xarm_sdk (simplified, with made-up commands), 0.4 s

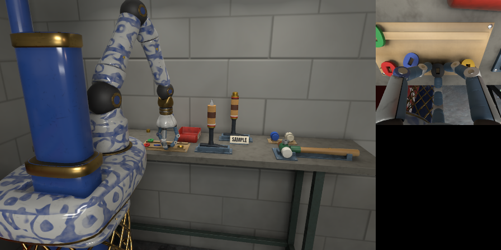R 350 -133 23, 0 -1 -100, -50 -86 1, 28, tips 0 -23 146, 18 10 146, -20 11 146. Base. Camera -684 -406 431, 95 16 -28, 17 -99 -1
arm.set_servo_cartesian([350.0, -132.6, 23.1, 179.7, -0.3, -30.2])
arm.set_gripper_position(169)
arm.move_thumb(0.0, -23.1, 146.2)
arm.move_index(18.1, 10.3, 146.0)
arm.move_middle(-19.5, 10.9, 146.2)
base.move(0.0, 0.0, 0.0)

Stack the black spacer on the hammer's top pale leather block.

arm.set_servo_cartesian([350.2, -133.3, 48.4, 179.6, -0.3, -28.7])
arm.set_gripper_position(79)
arm.move_thumb(0.0, -19.1, 144.8)
arm.move_index(12.8, 7.7, 143.5)
arm.move_middle(-14.4, 8.6, 144.0)
base.move(-0.1, 0.1, 0.0)
